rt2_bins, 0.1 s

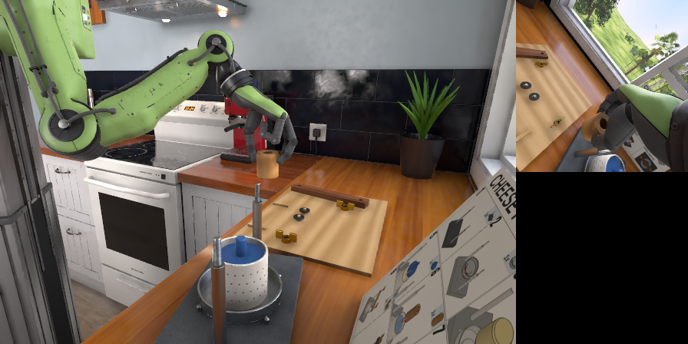R 496 -324 224, -5 -15 -99, 91 -41 2, 36, tips 15 20 124, 24 72 125, 6 71 125, -10 42 57. Base. Camera 323 -895 373, 25 92 -29, 97 -26 1

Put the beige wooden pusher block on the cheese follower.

0 120 110 132 128 129 103 198 128 128 128 128 128 128 128 128 128 128 128 128 128 128 128
